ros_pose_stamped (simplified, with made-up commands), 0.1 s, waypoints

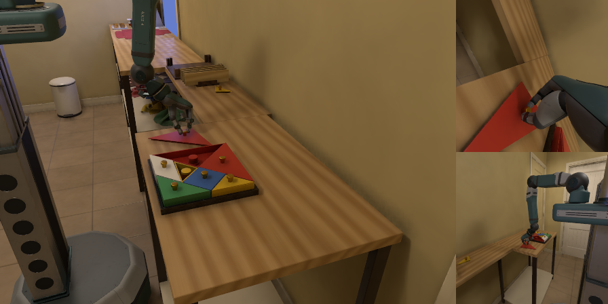R 477 -138 29, 2 -37 -93, 98 18 -5, 4, tips 15 32 124, 16 59 125, 6 44 66. Base. Camera 255 -1203 532, 30 82 -48, 94 -34 -1
pose: {position: {x: 0.4768, y: -0.1383, z: 0.0292}, orientation: {x: 0.627, y: 0.755, z: -0.138, w: 0.130}}
gripper: {position: 0.0039}
thumb: {thumb_x: 0.0154, thumb_y: 0.0324, thumb_z: 0.1241}
index: {index_x: 0.0157, index_y: 0.0589, index_z: 0.1253}
middle: {middle_x: 0.0065, middle_y: 0.0438, middle_z: 0.0657}
base: {forward: 0.0000, left: 0.0000, turn_left: 0.000}

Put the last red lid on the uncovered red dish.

pose: {position: {x: 0.4774, y: -0.1412, z: 0.0297}, orientation: {x: 0.775, y: 0.629, z: -0.051, w: 0.011}}
gripper: {position: 0.0000}
thumb: {thumb_x: 0.0164, thumb_y: 0.0479, thumb_z: 0.1194}
index: {index_x: 0.0177, index_y: 0.0448, index_z: 0.1203}
middle: {middle_x: 0.0065, middle_y: 0.0449, middle_z: 0.0627}
base: {forward: 0.0001, left: 0.0000, turn_left: -0.001}
